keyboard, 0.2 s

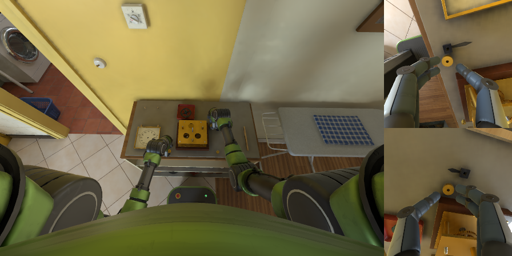R 141 900 490, 0 100 0, 29 0 -96, 29, tips 0 -24 145, 12 23 147, -12 23 147. L -149 899 301, 0 100 0, 33 0 94, 29, tips 0 24 146, 12 -23 147, -12 -23 146. Base. Head 0 63. Camera 953, 0 89 45, 100 0 0

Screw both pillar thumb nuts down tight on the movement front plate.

R> f11 x1 thumb 0 2 0 index 0 -3 0 middle 0 -2 0 L> a1 f12 x2 thumb 0 -3 0 index 0 2 0 middle 0 2 0
